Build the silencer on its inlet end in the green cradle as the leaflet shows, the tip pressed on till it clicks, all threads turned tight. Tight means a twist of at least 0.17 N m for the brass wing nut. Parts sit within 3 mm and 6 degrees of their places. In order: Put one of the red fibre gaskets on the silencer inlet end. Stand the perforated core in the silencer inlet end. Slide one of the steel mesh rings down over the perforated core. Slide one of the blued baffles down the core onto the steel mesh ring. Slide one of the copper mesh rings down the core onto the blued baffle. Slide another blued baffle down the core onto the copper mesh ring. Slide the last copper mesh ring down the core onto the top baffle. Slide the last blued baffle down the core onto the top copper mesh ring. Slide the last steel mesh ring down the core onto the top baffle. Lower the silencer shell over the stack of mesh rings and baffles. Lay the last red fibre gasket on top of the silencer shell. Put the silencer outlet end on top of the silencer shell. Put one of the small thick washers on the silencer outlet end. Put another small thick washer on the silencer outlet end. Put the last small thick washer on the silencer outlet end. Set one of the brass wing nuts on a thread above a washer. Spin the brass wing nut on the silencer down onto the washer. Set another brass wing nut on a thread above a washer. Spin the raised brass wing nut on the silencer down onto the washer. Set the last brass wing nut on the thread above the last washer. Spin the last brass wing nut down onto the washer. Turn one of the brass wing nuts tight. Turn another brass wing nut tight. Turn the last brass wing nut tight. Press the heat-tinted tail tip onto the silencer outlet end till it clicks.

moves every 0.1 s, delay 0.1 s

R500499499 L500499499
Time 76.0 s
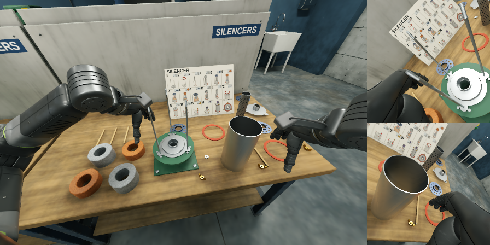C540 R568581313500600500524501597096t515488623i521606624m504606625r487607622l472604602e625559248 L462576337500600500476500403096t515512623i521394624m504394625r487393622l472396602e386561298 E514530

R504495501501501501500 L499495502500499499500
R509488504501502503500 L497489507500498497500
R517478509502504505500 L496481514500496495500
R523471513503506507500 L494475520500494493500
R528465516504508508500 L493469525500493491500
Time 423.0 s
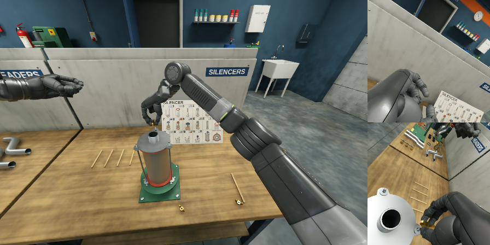C534 R469576364500600500402500518006t515537624i524557625m506558625r490543556l478542551e548560319 L410540367585534539541500409007t518469607i518437608m507456574r490460566l478461559e381585275 E495531

R503500498501500500500
R505501497
R505501496
R504502497
R502503498
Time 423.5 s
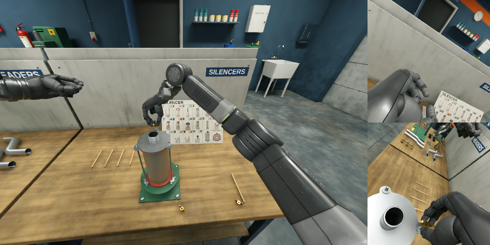C534 R470577363500600500402500518006t515537624i524557625m506558625r490543556l478542551e550561319 L410540367585534539541500409007t518469607i518437608m507456574r490460566l478461559e381585275 E495531

R502503499
R502504499
R501504499
R501504499
R501503498t500514495m500493497
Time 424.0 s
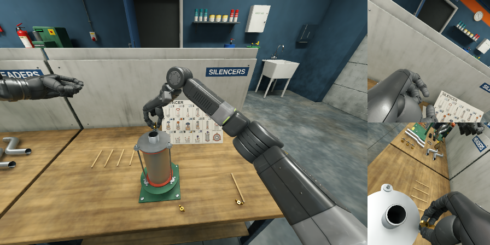C534 R470580363500600500402500518006t515537624i524557625m506558625r490543556l478542551e551563319 L410540367585534539541500409007t518469607i518437608m507456574r490460566l478461559e381585275 E495531

hold
R501499499
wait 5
Rt501514495i498493498
Rt501507498i499497499m500497499
R501499498t500499500i500500499m500501500
Ri500501500
Rt500499500i500502500m500502500
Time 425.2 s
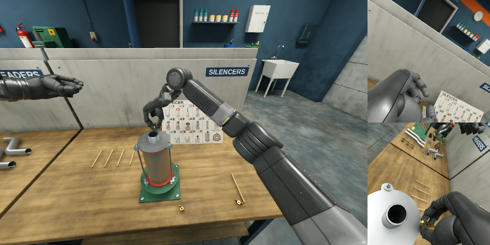C534 R470580363500600500402500518007t515536624i524558625m506559625r490543556l478542551e551563319 L410540367585534539542500409007t518469607i518437608m507456574r490460566l478461559e381585275 E495531

Rt500498500i500502500m500502500
Rt500497500i500503500m500504500
Rt500491500i500509500m500510500r500499502l500499501
Rt500490500i500509500r500498506l501498505
Rm500505500r500498504l500498504
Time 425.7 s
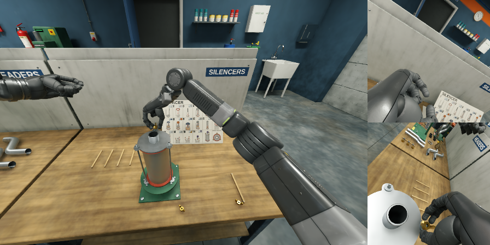C534 R470580363500600500402500518025t514527625i524567625m506569625r490542558l478541552e551563319 L410540367585534539541500409007t518469607i518437608m507456574r490460566l478461559e381585275 E495531

Rr500497504l501498506
Rm501500500r500498504
Rl501500504
R501498499l500500502
Rr500501502
R499497498t501500500
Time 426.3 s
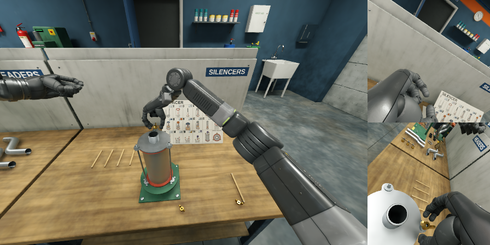C534 R470580363500600500402500518031t514524624i524569625m507570625r490539564l479539559e551563319 L410540367585534539541500409007t518469607i518437608m507456574r490460566l478461559e381585275 E495531

R498497498
R497496498
R496496498
R496496498
R497497498
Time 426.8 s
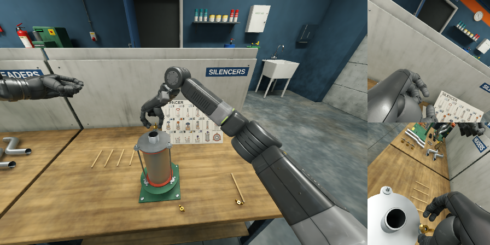C534 R469579363500600500402500518031t515523624i524569625m507570625r490540566l478539559e549562319 L410540367585534539541500409007t518469607i518437608m507456574r490460566l478461559e381585275 E495531

R499497498
hold
hold
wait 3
R503499498
hold
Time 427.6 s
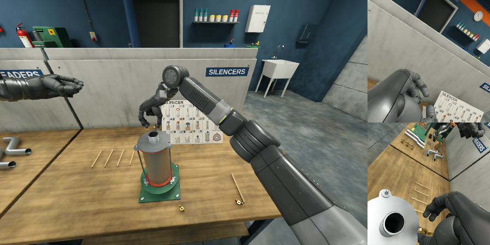C534 R467578362500600500402500518031t515523624i524569625m507570625r490540566l478539559e548562319 L410540367585534539541500409007t518469607i518437608m507456574r490460566l478461559e382585275 E495531

hold
hold
R492500494
R484500490
R479500496500499500500
